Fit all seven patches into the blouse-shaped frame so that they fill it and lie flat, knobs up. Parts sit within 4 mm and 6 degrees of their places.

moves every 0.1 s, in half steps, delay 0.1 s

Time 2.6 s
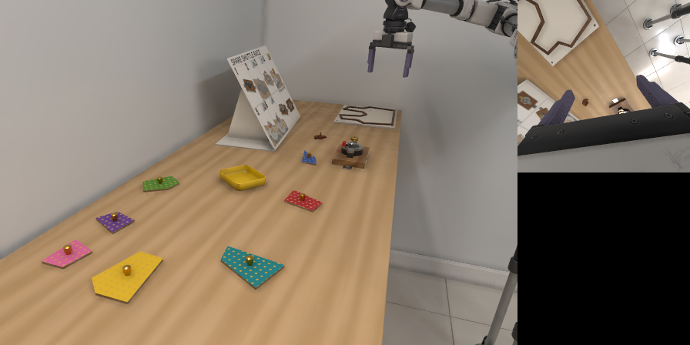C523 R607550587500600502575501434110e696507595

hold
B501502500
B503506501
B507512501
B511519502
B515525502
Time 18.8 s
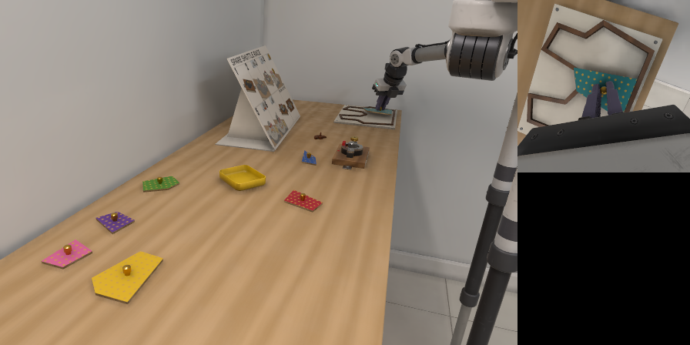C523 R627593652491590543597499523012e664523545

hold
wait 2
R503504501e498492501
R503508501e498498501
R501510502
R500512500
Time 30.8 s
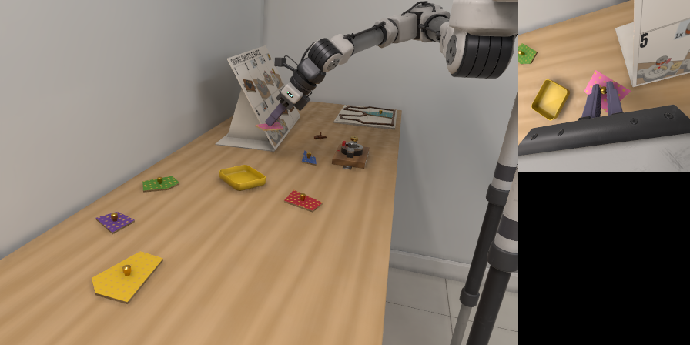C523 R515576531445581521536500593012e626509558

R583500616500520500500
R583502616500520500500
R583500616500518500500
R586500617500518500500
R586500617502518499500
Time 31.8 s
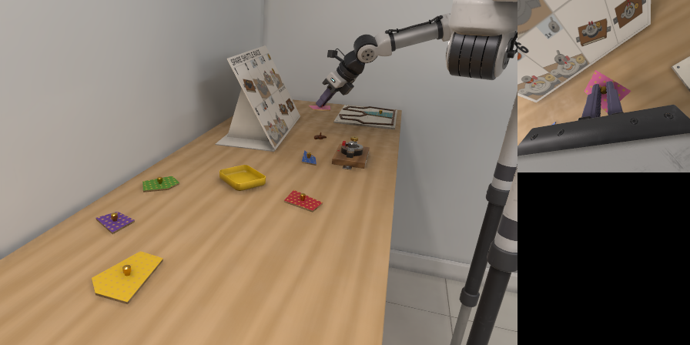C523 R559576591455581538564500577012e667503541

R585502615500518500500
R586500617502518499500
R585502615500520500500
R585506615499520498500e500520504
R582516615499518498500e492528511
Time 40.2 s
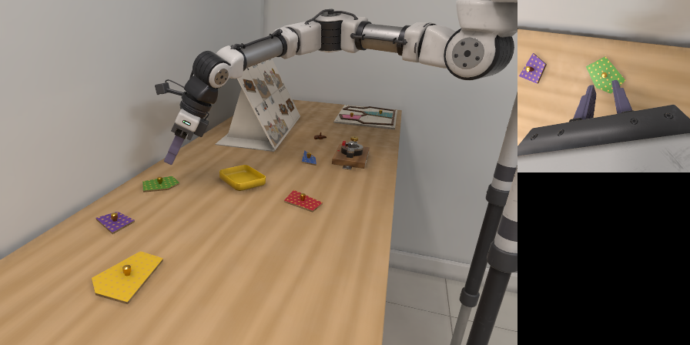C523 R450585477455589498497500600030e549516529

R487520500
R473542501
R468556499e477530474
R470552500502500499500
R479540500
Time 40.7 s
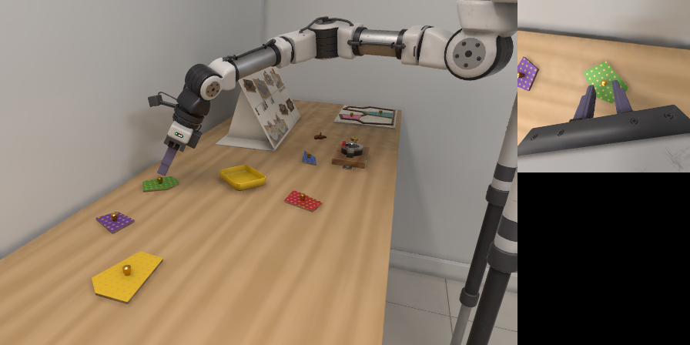C523 R445593477455589498497500600030e546520526

R487528500
R493516499
hold
R500500500
hold
R501500502500502500470
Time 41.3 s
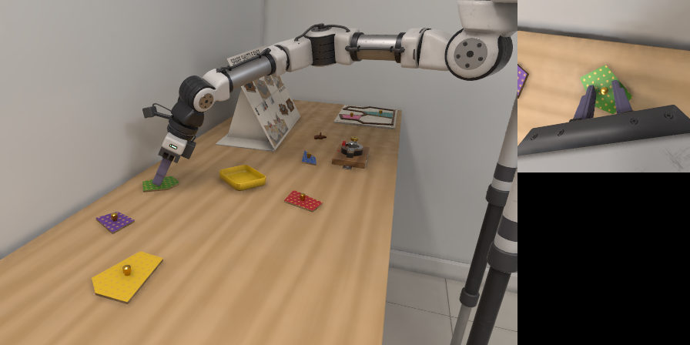C523 R442598477455589499497500600030e543524522

hold
R500500500500500500500
hold
hold
hold
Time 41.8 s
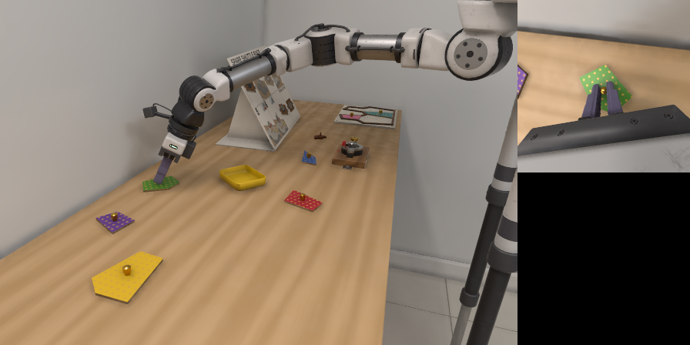C523 R442598477455589499497500600012e543524522

R500494500
R501472502
R507446505500502500500
R529420521500510500500e526446531
R554408537500520500500e544430547
R579420557500528500500e563434562
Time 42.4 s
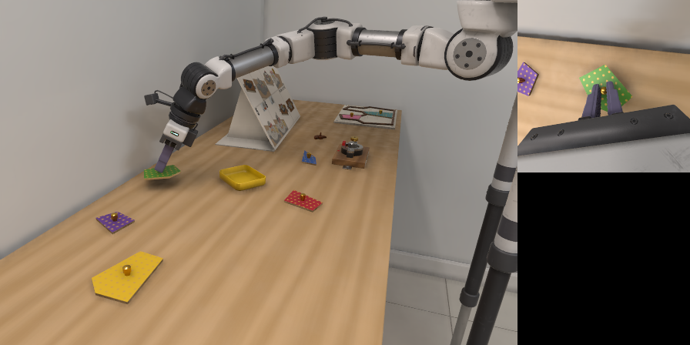C523 R444588478455589500500500600012e546518525

R595448567499534498500e574448565
R603474574499536498500e580460564
R605490577499538498500e581468556
R608498578500538500500e582474551
R607500581502538499500e584476546
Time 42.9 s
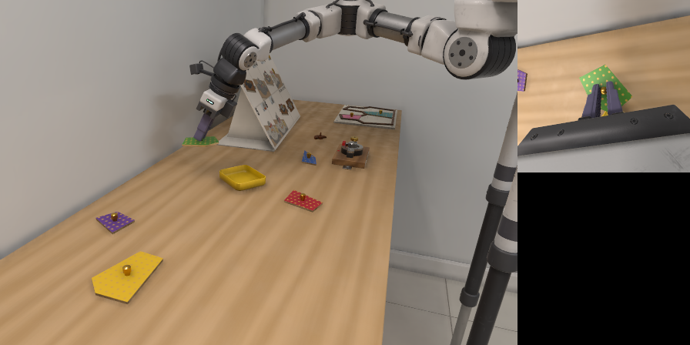C523 R468576495456589512528501596012e564505541

R607502581501538497500e586480542
R606502582499540498500e591482537
R606500582499540498500e596482534
R605500584500538500500e599482528
R603500585502538499500e598482522
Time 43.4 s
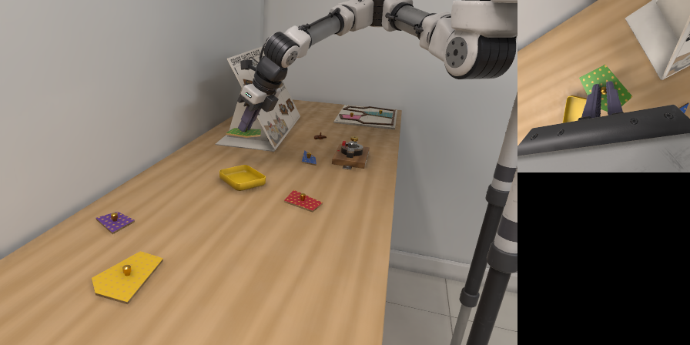C523 R498576518464589527561501579012e593499553

R602502588501540497500e601488518
R601500586499540498500e601484509
R600500589500538500500
R599500587500538500500
R598500588499538498500
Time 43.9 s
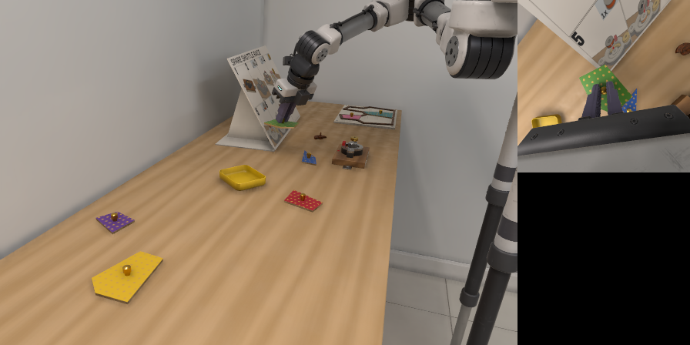C523 R525576540475589538584501554012e619496555

R597500591501538497500e594490488
R595500592502538499500e588488482
R595500592502538499500e584490479
R595502592500538500500e578494476
R593502593500538500500e569496476
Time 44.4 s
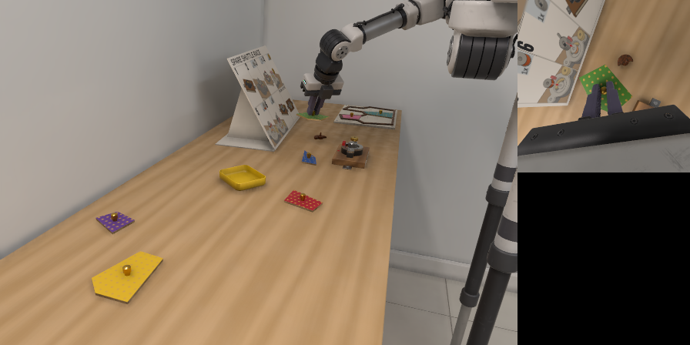C523 R548576561488589544597500526012e638494552

R590500595500538500500e560498477
R590500595500538500500e554500478
R590502595499538498500e544502481
R589502597501538497500e537504484
R587500598502536499500e527506487
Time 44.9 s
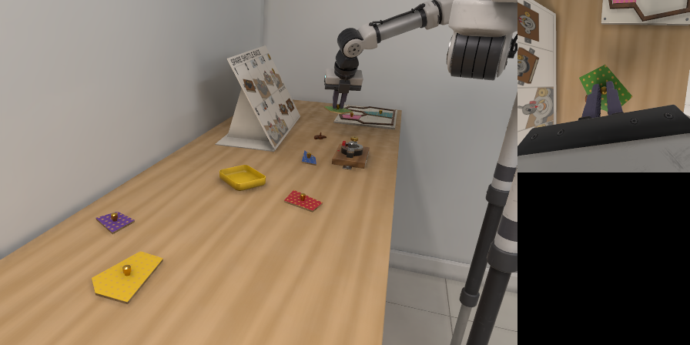C523 R572576585503590545600501492012e654494546

R586500597500536500500e520510491
R586502597500538500500e514514497
R585502598501538497500e504514503
R583504598501536497500e495516507
R578518599502536499500e488532516
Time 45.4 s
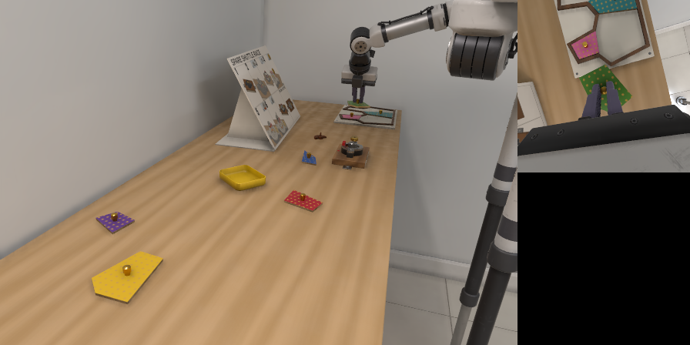C523 R596576613519589540590500457012e658498545

R572536591500534500500e482544521
R552556567502524499500e483544518
R531566540502514499500
R511560517502506499500
R502544504
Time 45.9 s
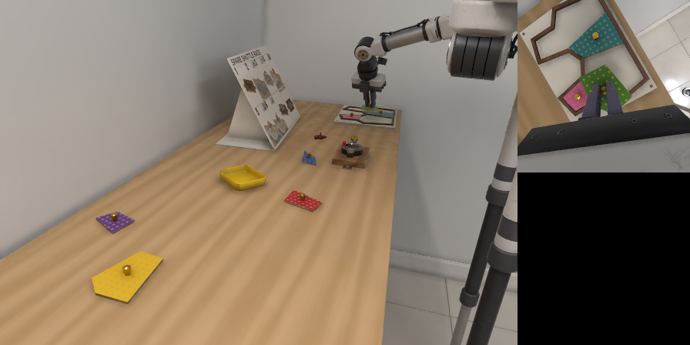C523 R611588631528589535578500438012e654509549

R497522499
R497508499
hold
R500500500
hold
R498504496
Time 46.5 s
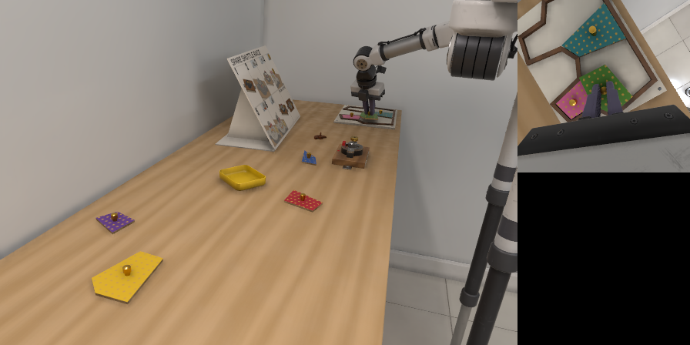C523 R611592631528589535578500438012e654511550

R497506495
R498508496
R500508500
R500510500
R498510501
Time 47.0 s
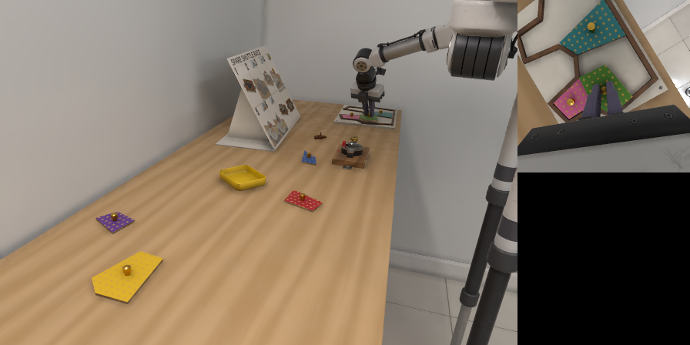C523 R610594630528589535578500438012e654512550

R498510501
R500510500
R499508498
hold
hold
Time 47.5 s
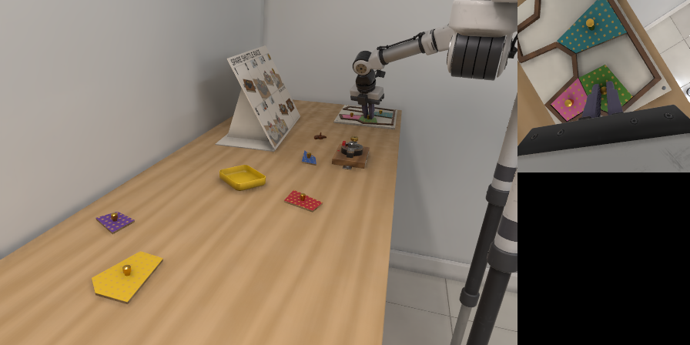C523 R610596630528589536578500438012e654513550

R500502500500500500518
hold
hold
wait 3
R500486500
R499460498
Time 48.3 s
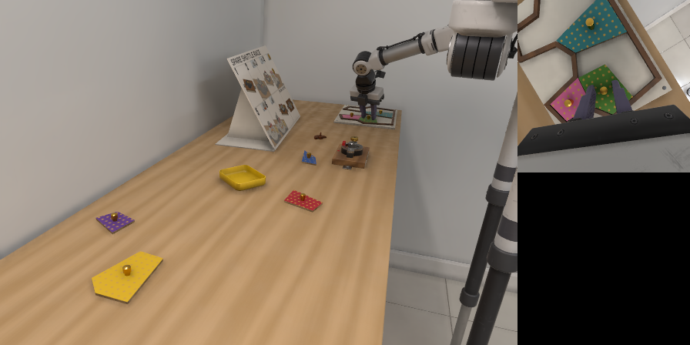C523 R610596630528589536578500438030e654513550

R487430484499496498500e508450489
R469410460499488498500e511430483
R448416433500480500500
R435444410500476500500
R426474397500472500500e510466485
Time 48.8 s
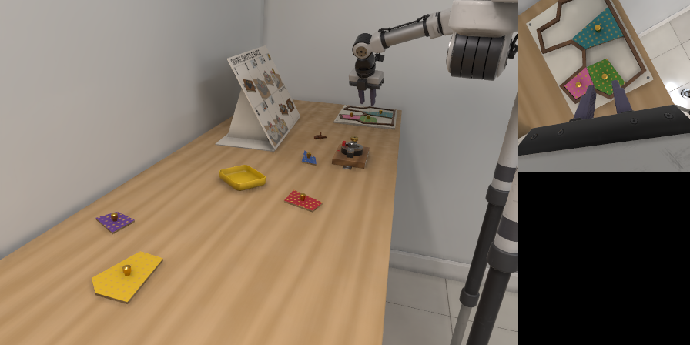C523 R604580623526589538583500444030e656501547

R420492391500472500500e498470492
R419498389500472500500
R419500389498470501500
R419500389498470501500e477490508
R419500389500470500500e468488513
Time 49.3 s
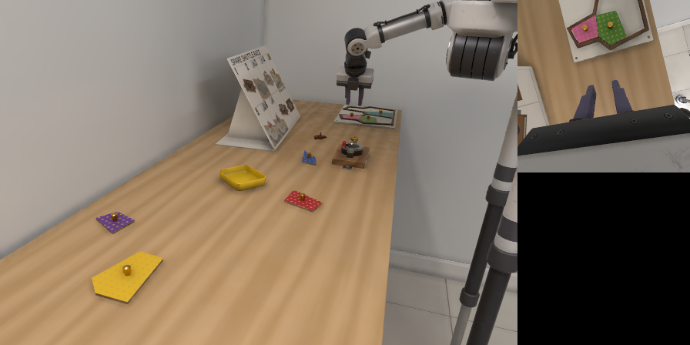C523 R582576592514589544595500469030e655494545

R420500386500470500500e458490516
R422500385500470500500e452500521
R423500387500470500500e454530529
R423500387498470501500e442540531
R423500387498470501500e427524528
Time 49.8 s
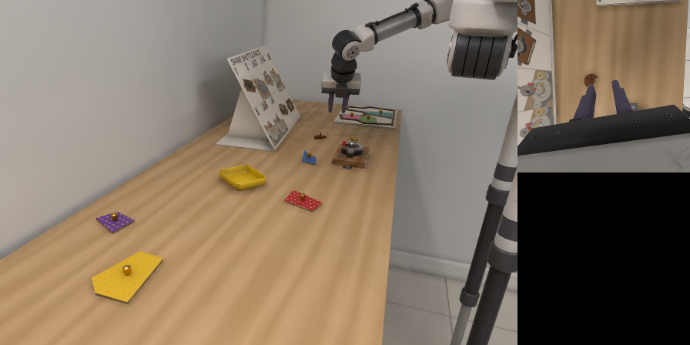C523 R564576566504588547600500493030e646494550

R423498387500470500500
R425500386500470500500
R426500385500472500500
R426500385500472500500
R426500385500470500500e372506499
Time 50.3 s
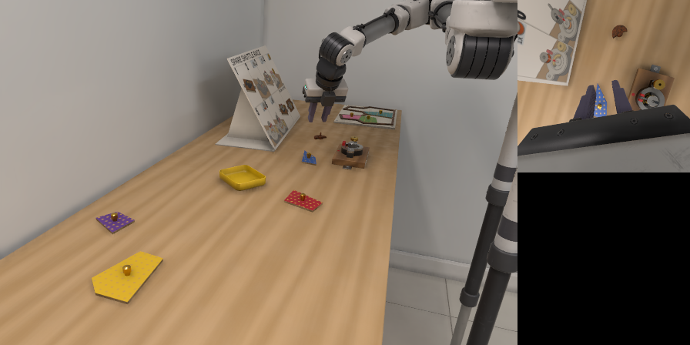C523 R544576537491588546598500519030e622499556

R426502385500470500500e369504489
R428500384500470500500e368508478
R428500384500470500500e369512468
R428500384500470500500e372512458
R427502382498470501500e378512448
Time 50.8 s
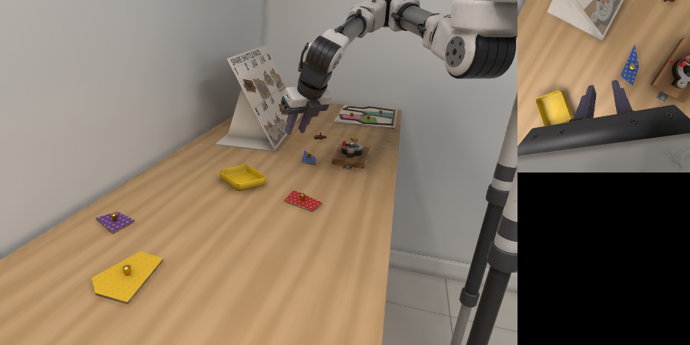C523 R523576504479588542588499547030e581501550

R429502381498470501500e386512441
R430500383500470500500e393510433
R430500383500470500500e399514427
R431500381500470500500e408510422
R431500381499470503500e417510418
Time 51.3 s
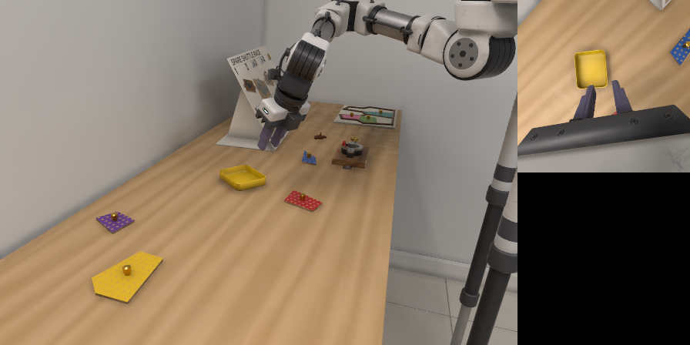C523 R506576476469588536575499566030e558504536

R431502381499470503500e426512417
R431502381498470501500e432512412
R433502380500470500500
R434502381501470502500
R433500380499470503500
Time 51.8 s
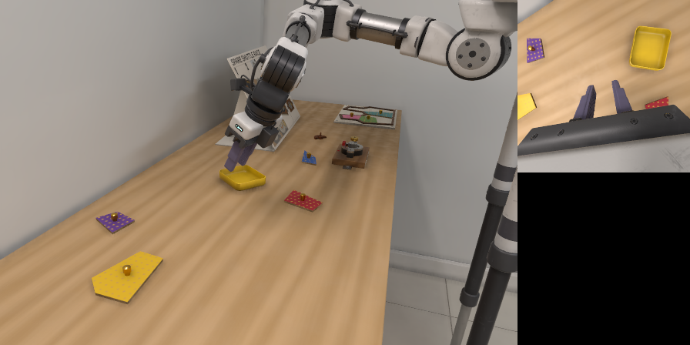C523 R486576441460588526553499585030e535508508

R433502380498468501500e460510406
R433502380498468501500
R433500380499470503500
R434500379499470503500
R434502379498470501500e483518398
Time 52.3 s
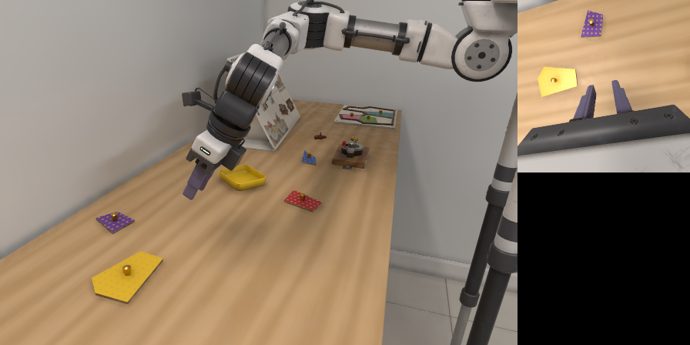C523 R469576410454588514528499596030e527512482

R440510389498472501500e490516401
R450524407499476503500
R465536435499482503500
R479538466
R489530488501496502500
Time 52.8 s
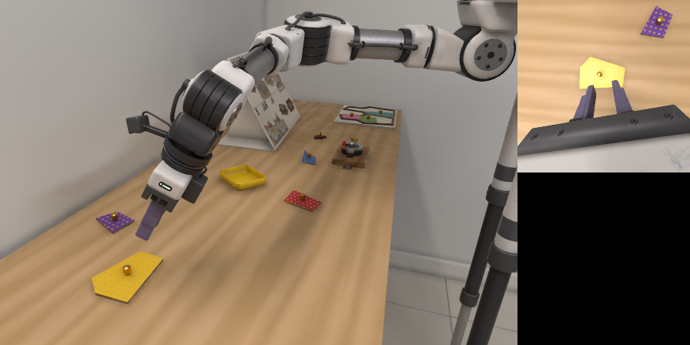C523 R457582386452588504508500600030e526519462

hold
R498504501
R499500503498500501500
hold
hold
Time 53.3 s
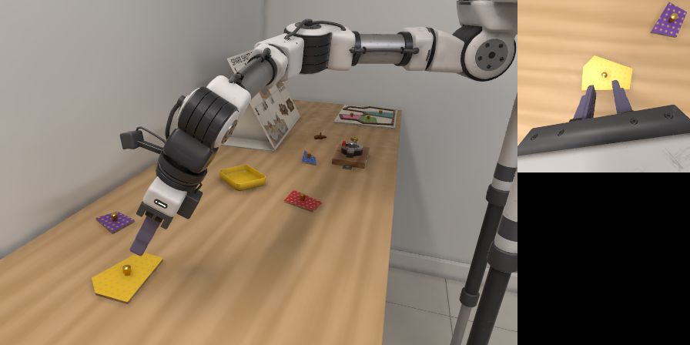C523 R456584385452587504507499600030e526520462

R485520501
R471540505499500498500
R466554505
R471550505
R479540502
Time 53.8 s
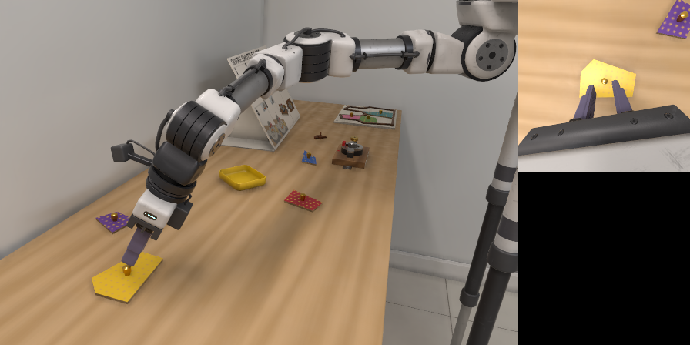C523 R452591386452588503507500600030e526525459

R485528501
R492514502
hold
R500500500
hold
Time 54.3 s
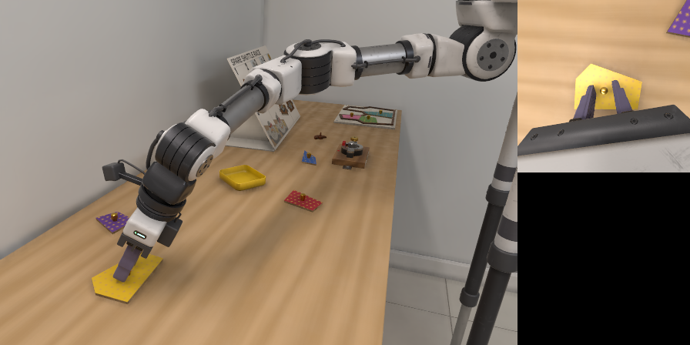C523 R448597386452588503507500600030e527529457

R500500500500500500470
hold
hold
hold
hold
hold
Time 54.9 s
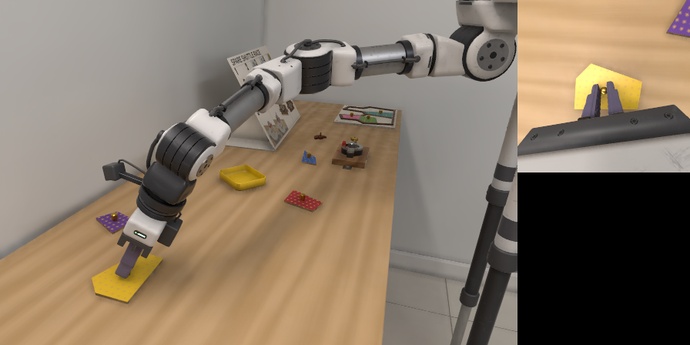C523 R448597386452588503507500600012e527529457

R500494500e499488498
R502468504
R507436512500502500500
R522410545500508500500
R541402580500512500500e497434599
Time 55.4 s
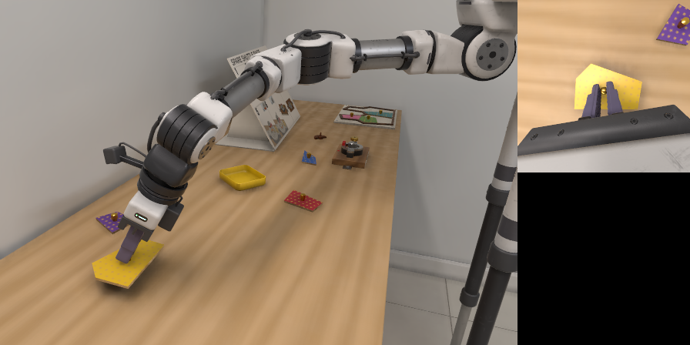C523 R449589388452588504508500600012e526524459

R560426615500516500500e505436627
R572460634499520498500e517452636
R577486642499522498500e529468637
R577496642501522497500e538476629
R579500642502522499500e548480626
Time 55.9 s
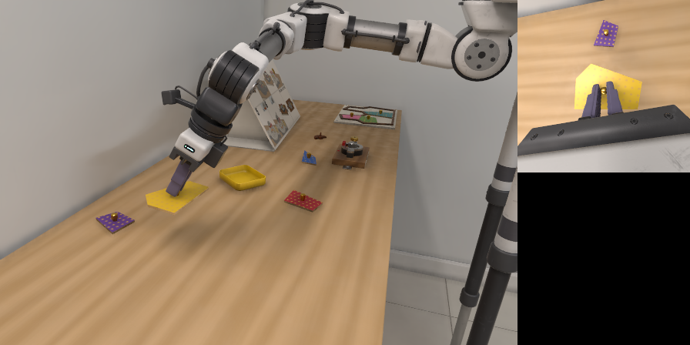C523 R466576419453587511524501597012e529511491

R579498642502522499500e558482623
R580498643500522500500e570482621
R582500642499522498500e581482616
R581500641499520498500e591482610
R581500641501520497500e602480604
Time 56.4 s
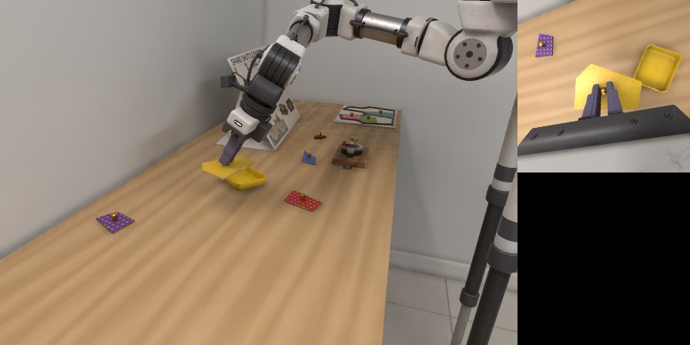C523 R487576456455587519541501591012e545506522

R582500640502522499500e611482597
R582500640500522500500e626482591
R582500640500522500500
R583500641499522498500
R584500639500522500500
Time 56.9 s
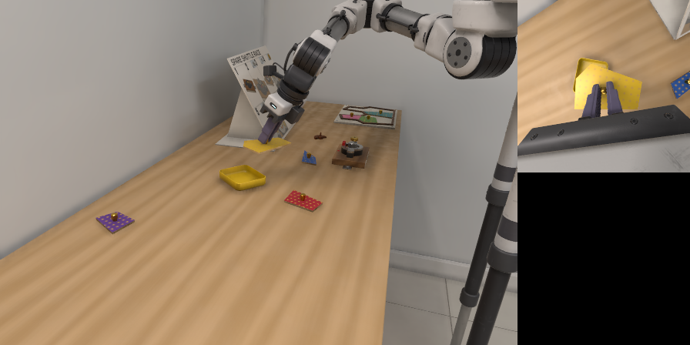C523 R508576492460588527557501582012e575501547

R584500639500520500500e664484539
R583500637502520499500e665480524
R583500637502522499500e660480506
R585500636500522500500
R585500636500520500500
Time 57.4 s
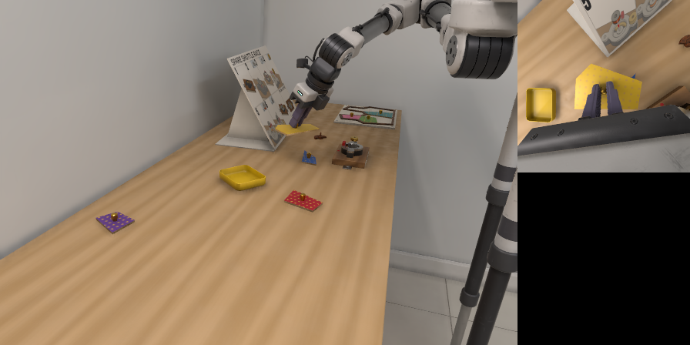C523 R530576527466588534571500570012e617498556

R585500636500520500500
R587500635500522500500
R587500635500522500500e606490456
R587500635502520499500e588490457
R588502634502520499500e572494461
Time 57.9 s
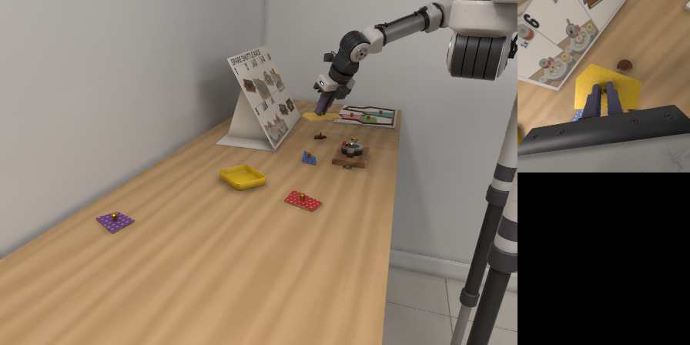C523 R553576562473588539583501556012e652496548

R589502636500522500500e559500466
R591502635500522500500e550504471
R590502633502520499500e536508478
R589502631502520499500e525512487
R590502633500520500500e515516494
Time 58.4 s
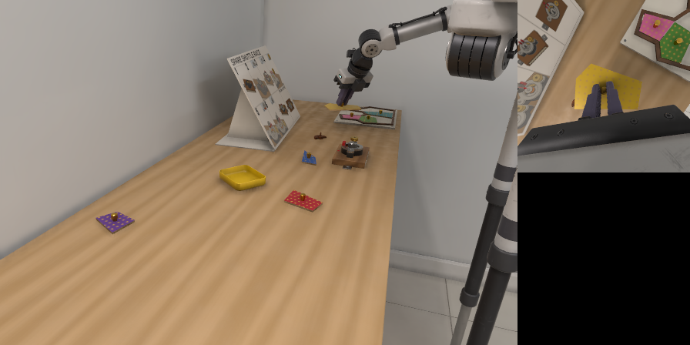C523 R579576601482588544592500538012e667497539

R592502632500520500500e507520501
R592502632502522499500e499524507
R591502630502522499500e491530514
R591502630500520500500e482534521
R594502631500520500500e471538530
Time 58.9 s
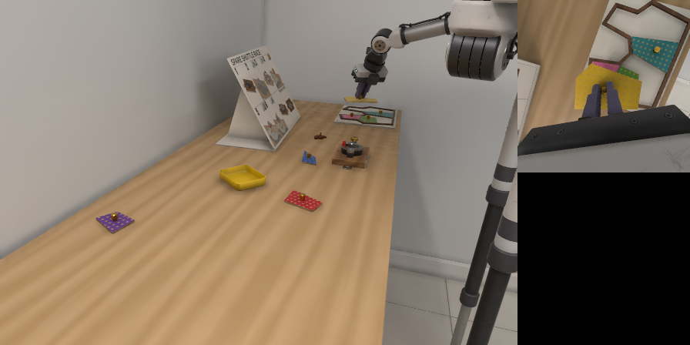C523 R601576631489588547598500522012e668502540

R593504629502520499500e460542535
R587512623502520499500e448552539
R582522617502520499500e431556544
R565546590502516499500
R543568563501510497500
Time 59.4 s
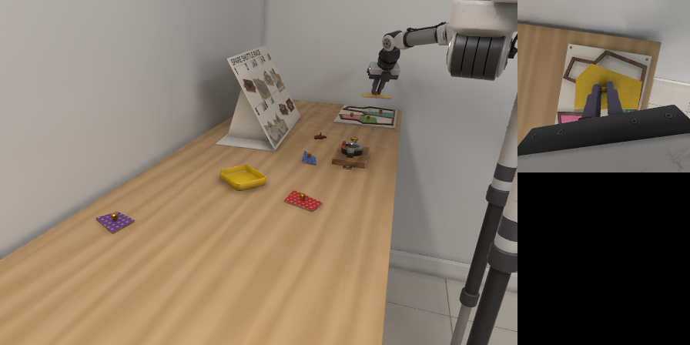C523 R624579663497588548600501505012e656514549

R520570532
R504556512502502499500
R498532501
R497514499
hold
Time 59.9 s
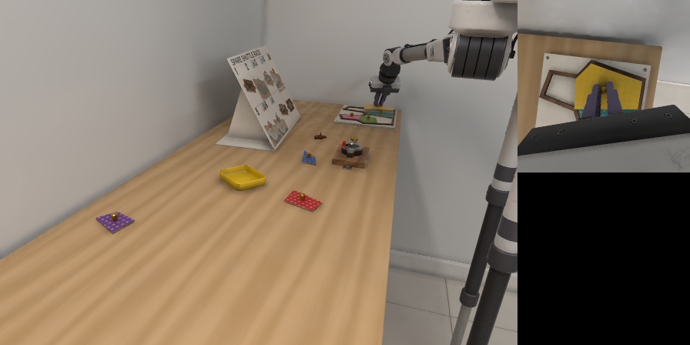C523 R629592669499587549600500501012e647526553

hold
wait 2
R500502500
R500504500
R500508500
R500510500
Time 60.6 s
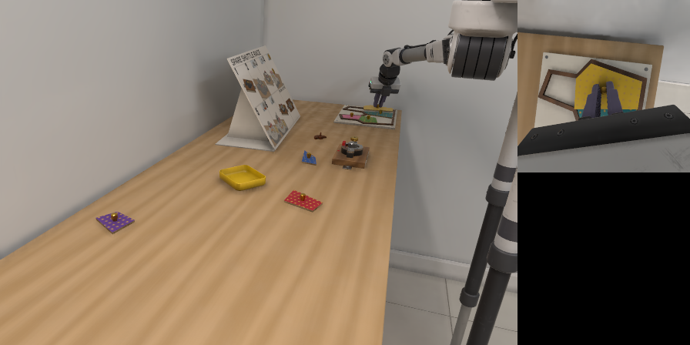C523 R629593669499587548600500501012e647527553

R500510500
R500510500
hold
hold
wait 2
R500502500498500501518
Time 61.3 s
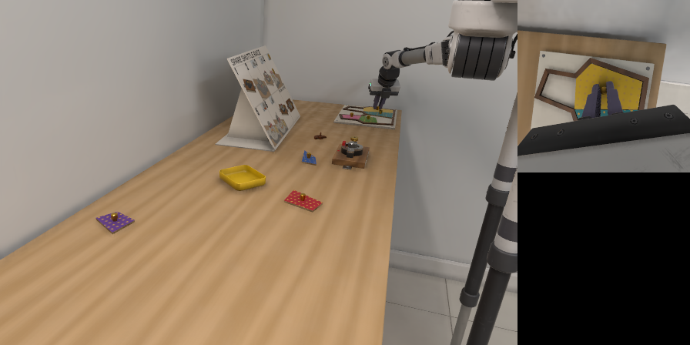C523 R629595669499587549600500502012e646528553

hold
hold
hold
hold
hold
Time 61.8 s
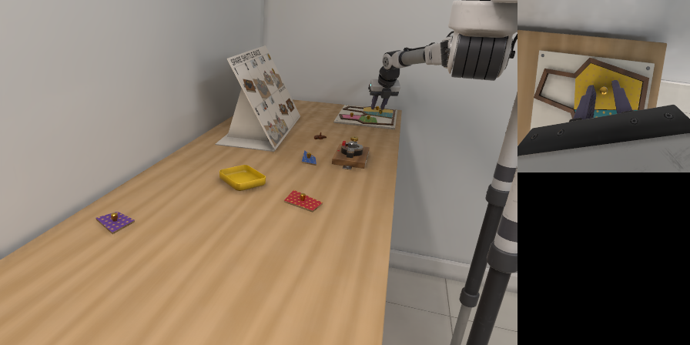C523 R629595669499588548600501502030e646528553

R500494500
R500470500
R494442494e519460494
R475414470502496499500
R452406440502494499500e564414472
R431430410500490500500e567418464
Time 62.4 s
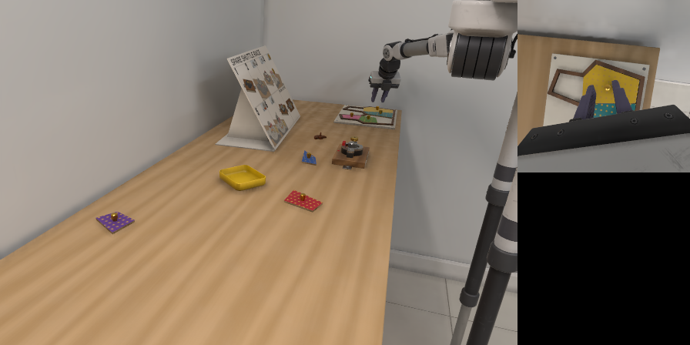C523 R626585667499587548600500502030e650521552

R419464392498490501500e555430463
R410490385498488501500e544450467
R408496384498488501500e529454473
R407498382498488501500e520460478
R408498381498488501500e509466486
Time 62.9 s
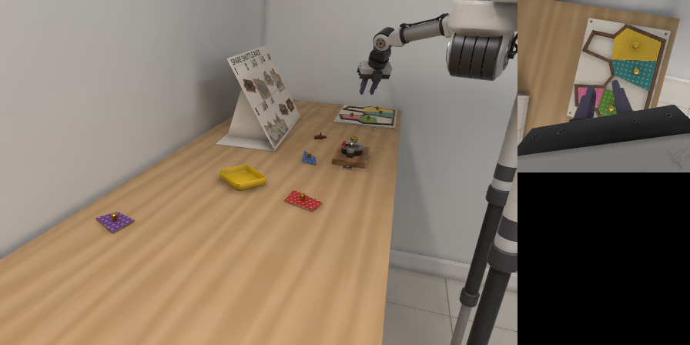C523 R606575640494587548599500512030e664504543

R409500383498488501500e503468489
R408500384498488501500e492474498
R407500382500488500500e486480503
R405500383500488500500e476484511
R408498384498488501500e469486514
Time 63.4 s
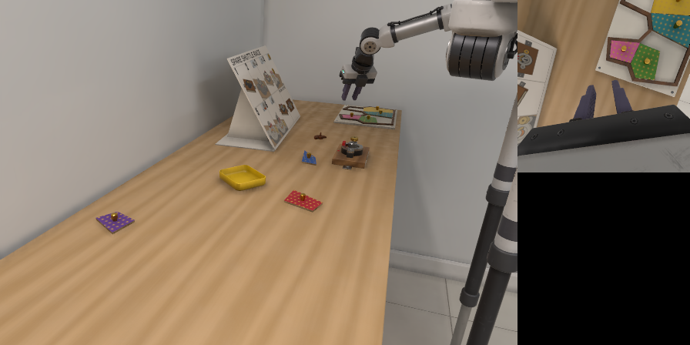C523 R582575610489587547598500522030e663496541

R408498384498488501500e460486519
R409500383500488500500e452490524
R409500386500488500500e438494529
R410500385498488501500e428498530
R410498385497488499500
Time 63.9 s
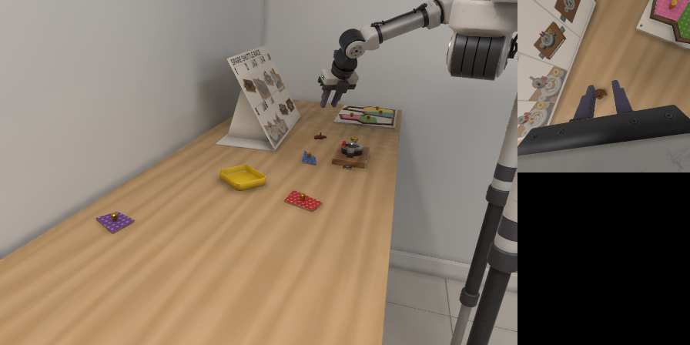C523 R558576580484587546595500532030e652493547

R410498385499488498500
R410500385500488500500
R410502385500488500500e383506523
R410500385500488500500e372504515
R409500386500488500500e368510508
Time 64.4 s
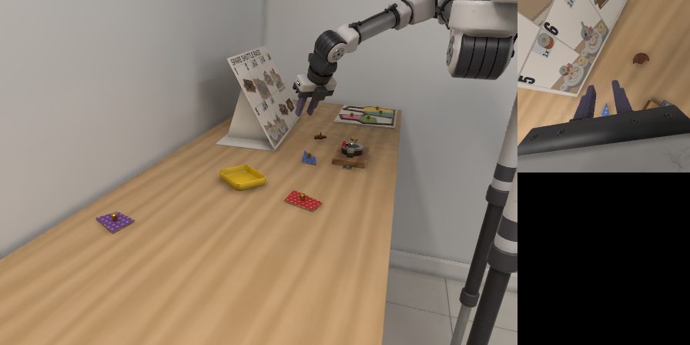C523 R533576547479587544590500543030e619494555

R410500385500488500500e364512496
R410502385499488498500e363512486
R410500385500488500500e363514474
R410500385500488500500e366516463
R410502385500488500500e369516451
